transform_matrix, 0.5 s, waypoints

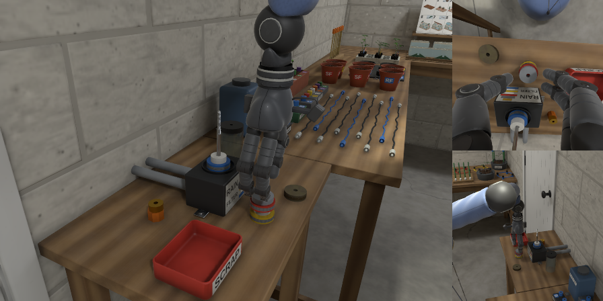R 588 39 86, 1 1 -100, -27 96 0, 57, tips 0 -41 176, 15 39 178, -15 39 178. Camera 272 492 398, 61 -67 -42, -73 -68 2
matrix: -0.963 -0.270 0.011 0.588 -0.270 0.963 0.007 0.039 -0.012 0.004 -1.000 0.086; gripper: 0.057; thumb: 0.000 -0.041 0.176; index: 0.015 0.039 0.178; middle: -0.015 0.039 0.178

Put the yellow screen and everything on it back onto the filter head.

matrix: -0.963 -0.271 0.003 0.592 -0.271 0.963 -0.002 0.041 -0.002 -0.003 -1.000 0.021; thumb: 0.000 -0.040 0.176
